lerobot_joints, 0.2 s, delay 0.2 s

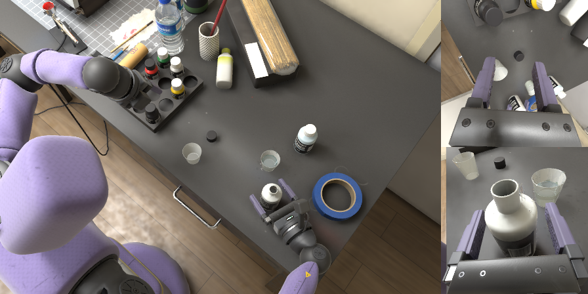R joints 49 61 -49 73 -23 64 -99, 443 -203 46, 34 93 -15, 94 -34 -1, 68. L joints 102 46 -65 118 -100 102 144, 405 120 165, 41 -4 -91, 88 -23 41, 42. Torso joints 202. Camera 160 -294 920, 31 26 -91, 65 -76 0
{"right_j1.pos": 49.5, "right_j2.pos": 61.2, "right_j3.pos": -48.9, "right_j4.pos": 72.9, "right_j5.pos": -23.1, "right_j6.pos": 63.5, "right_j7.pos": -99.4, "right_grip.pos": 99, "left_j1.pos": 102.2, "left_j2.pos": 45.7, "left_j3.pos": -64.6, "left_j4.pos": 117.9, "left_j5.pos": -99.8, "left_j6.pos": 102.1, "left_j7.pos": 144.3, "left_grip.pos": 62, "t1.pos": 201.8}

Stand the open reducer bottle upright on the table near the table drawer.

{"right_j1.pos": 49.3, "right_j2.pos": 62.8, "right_j3.pos": -48.3, "right_j4.pos": 73.6, "right_j5.pos": -22.4, "right_j6.pos": 64.4, "right_j7.pos": -98.9, "right_grip.pos": 99, "left_j1.pos": 102.2, "left_j2.pos": 45.7, "left_j3.pos": -64.6, "left_j4.pos": 117.9, "left_j5.pos": -99.7, "left_j6.pos": 102.1, "left_j7.pos": 144.3, "left_grip.pos": 62, "t1.pos": 201.8}
